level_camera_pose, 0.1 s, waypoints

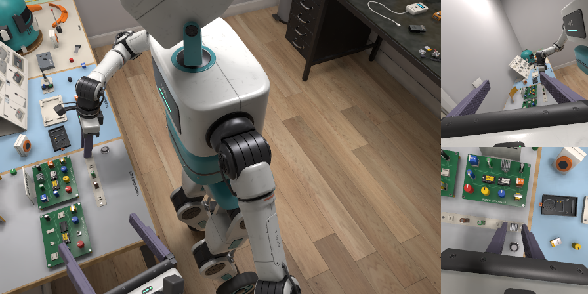R -437 988 771, -26 96 -12, -40 0 92, 36. L -209 643 297, -65 7 76, 74 32 60, 128. Base. Camera 1814, 2 78 62, 100 -2 0
R391747443474596488460500592036 L448661324435507576574532560128 B500500500

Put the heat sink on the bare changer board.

R391752443474596489459500591000
